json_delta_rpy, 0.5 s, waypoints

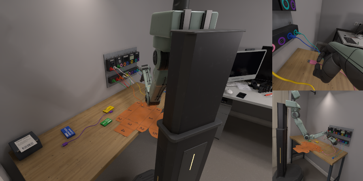R 759 -205 126, 42 20 -89, 43 -90 0, 0, tips 22 43 128, 24 70 131, 8 54 75, -13 52 67. Base. Camera -448 383 689, 82 -35 -45, -39 -92 0

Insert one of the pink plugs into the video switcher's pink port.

{"arm": {"position": {"x": 48.9, "y": 48.4, "z": 48.4}, "rotation": {"roll": 0.0, "pitch": 0.4, "yaw": -0.1}, "thumb": {"thumb_x": 1.1, "thumb_y": 8.0, "thumb_z": -3.9}, "index": {"index_x": 1.1, "index_y": -9.1, "index_z": -4.9}, "middle": {"middle_x": 0.0, "middle_y": 0.0, "middle_z": -0.1}, "ring": {"ring_x": 0.0, "ring_y": -0.6, "ring_z": -0.2}}, "base": {"forward": 0.2, "left": 0.0, "turn_left": 0.1}}
